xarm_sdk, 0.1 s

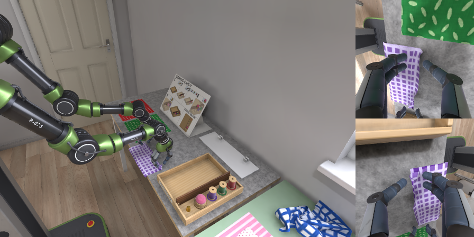R 592 -106 31, -25 0 -97, -97 1 25, 32, tips 0 -25 146, 12 24 147, -12 24 147. L 588 100 31, -24 0 -97, 97 0 -24, 32, tips 0 25 146, 12 -24 146, -12 -24 146. Base. Camera 275 -824 837, 42 72 -56, 86 -51 0
right.set_servo_cartesian([592.3, -106.1, 31.5, 165.8, -0.1, -90.4])
right.set_gripper_position(216)
right.move_thumb(0.0, -25.1, 145.6)
right.move_index(11.5, 24.0, 146.8)
right.move_middle(-11.5, 24.0, 146.7)
left.set_servo_cartesian([588.2, 99.6, 31.2, -166.0, 0.1, 89.8])
left.set_gripper_position(216)
left.move_thumb(0.0, 25.4, 145.6)
left.move_index(11.5, -23.6, 146.2)
left.move_middle(-11.5, -24.0, 146.3)
base.move(0.0, 0.0, 0.0)

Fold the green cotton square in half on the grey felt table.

right.set_servo_cartesian([596.1, -105.7, 46.5, 166.7, -0.1, -90.4])
right.set_gripper_position(215)
right.move_thumb(0.0, -25.1, 145.9)
right.move_index(11.5, 24.3, 146.9)
right.move_middle(-11.5, 24.1, 146.7)
left.set_servo_cartesian([592.0, 99.5, 46.2, -167.0, -0.3, 89.8])
left.set_gripper_position(217)
left.move_thumb(0.0, 25.5, 145.5)
left.move_index(11.5, -23.7, 146.1)
left.move_middle(-11.5, -24.2, 146.2)
